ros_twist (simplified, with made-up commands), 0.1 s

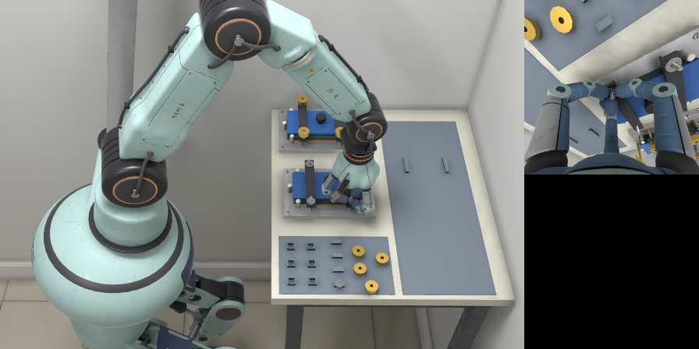R 387 58 44, 0 0 -100, -49 87 0, 11, tips 0 -13 132, 13 7 132, -12 6 132. Base. Camera 194 -843 1209, 0 64 -77, 100 -1 -1

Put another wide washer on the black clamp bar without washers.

twist: {linear: {x: 0.000, y: 0.000, z: 0.000}, angular: {x: 0.00, y: 0.00, z: 0.04}}
gripper: {position: 0.008}
thumb: {thumb_x: 0.000, thumb_y: -0.022, thumb_z: 0.012}
index: {index_x: 0.016, index_y: 0.014, index_z: 0.015}
middle: {middle_x: -0.015, middle_y: 0.010, middle_z: 0.015}
cmd_vel: {linear: {x: 0.000, y: 0.000}, angular: {z: 0.00}}
